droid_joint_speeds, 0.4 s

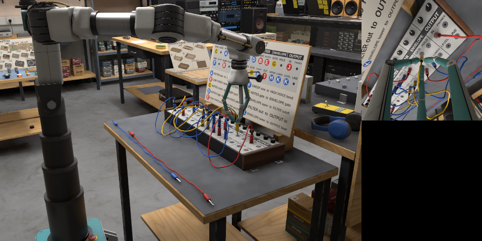R joints 93 35 -116 52 -73 73 0, 679 -281 132, 0 0 -100, -97 -25 0, 14, tips 0 -13 200, 12 7 200, -12 7 200. Torso joints 453. Base. Camera -19 -1447 607, 34 88 -34, 93 -37 -2

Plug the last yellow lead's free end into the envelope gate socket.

[-0.02, -0.01, 0.01, -0.06, 0.01, 0.00, -0.05, 1.00, 0.000, 0.022, 0.000, -0.018, -0.009, 0.000, 0.017, -0.011, 0.000, 0.000, 0.000, 0.000, 0.000]
